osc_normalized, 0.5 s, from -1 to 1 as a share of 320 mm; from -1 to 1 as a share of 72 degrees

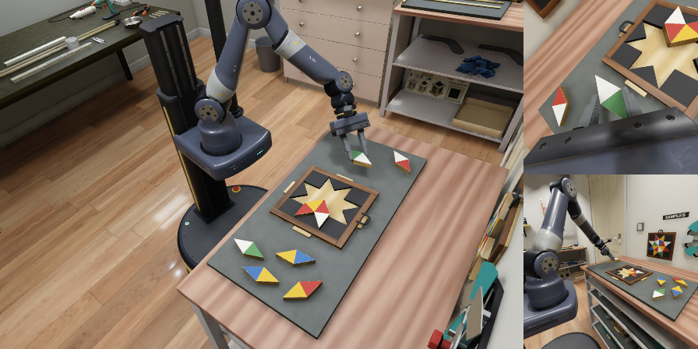R 522 208 89, 59 -25 -77, -43 -90 -4, 40. Base. Camera 998 -530 845, -58 43 -69, 67 74 -10

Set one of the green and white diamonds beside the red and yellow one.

[-0.071, -0.415, 0.006, -0.004, 0.015, 0.353, 0.46, 0.000, 0.000, 0.000]
